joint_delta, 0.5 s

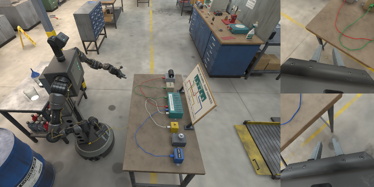R joints -25 31 5 127 -24 -78 77, 344 -438 949, 42 -33 -84, -62 -78 0, 35. L joints 16 37 -30 115 -25 -84 73, 541 337 1018, 63 29 -72, 26 -95 -15, 35. Torso joints 939. Base. Camera 603 -1117 2163, 6 70 -71, 99 -11 -2

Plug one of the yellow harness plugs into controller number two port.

R500493508499494501495500 L397361687464677376448500
